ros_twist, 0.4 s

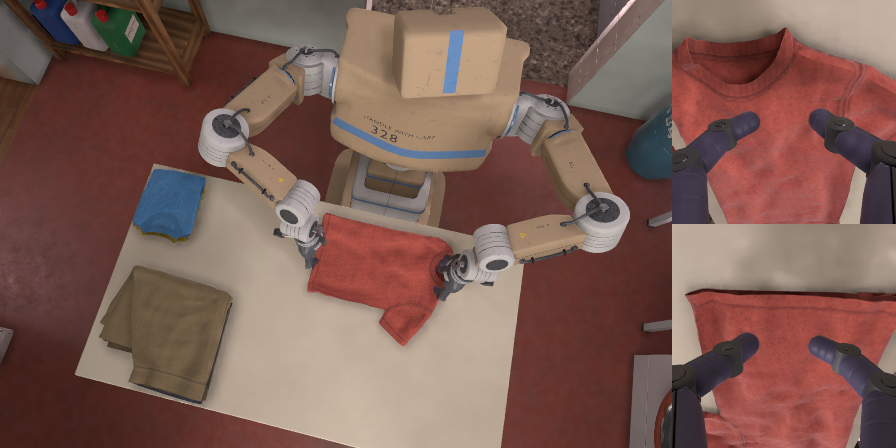R 401 -167 86, 0 14 -99, -100 0 0, 36, tips 0 -26 146, 0 26 146. L 400 159 86, 0 -14 -99, 100 0 0, 35, tips 0 26 146, 0 -26 147. Base. Camera 646 -64 1263, -27 -6 -96, -23 97 0

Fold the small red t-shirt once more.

right_twist: {linear: {x: -0.001, y: 0.000, z: 0.000}, angular: {x: 0.00, y: 0.00, z: 0.00}}
right_gripper: {position: 0.036}
right_thumb: {thumb_x: 0.000, thumb_y: 0.000, thumb_z: 0.000}
right_index: {index_x: 0.000, index_y: 0.000, index_z: 0.000}
left_twist: {linear: {x: -0.001, y: 0.000, z: 0.000}, angular: {x: 0.00, y: 0.00, z: 0.00}}
left_gripper: {position: 0.036}
left_thumb: {thumb_x: 0.000, thumb_y: 0.000, thumb_z: 0.000}
left_index: {index_x: 0.000, index_y: 0.000, index_z: 0.000}
cmd_vel: {linear: {x: 0.032, y: 0.000}, angular: {z: 0.000}}
